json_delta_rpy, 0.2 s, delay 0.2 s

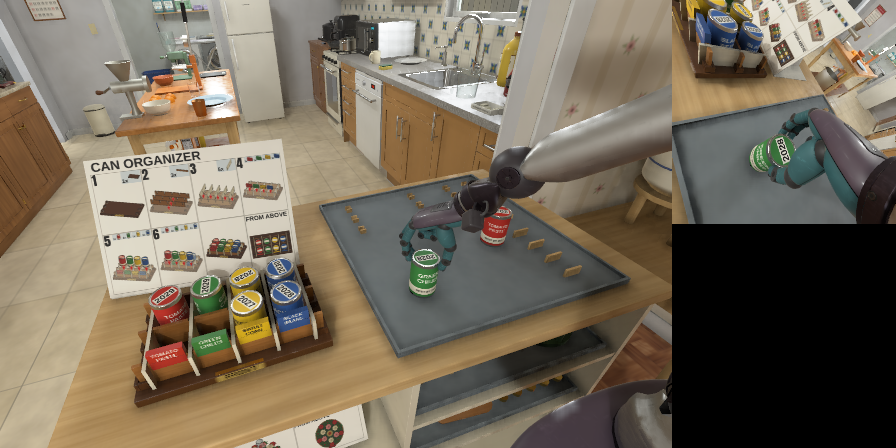R 463 83 92, 0 0 -100, 80 61 0, 48, tips 15 14 124, 24 77 125, 6 77 125, -10 41 63, -21 39 57. Base. Camera 32 382 528, 79 -22 -57, -30 -95 -5

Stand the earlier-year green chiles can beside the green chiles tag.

{"arm": {"position": {"x": -0.4, "y": 0.0, "z": 20.7}, "grip": 0.34, "ring": {"ring_x": 0.0, "ring_y": 0.0, "ring_z": -1.7}}}
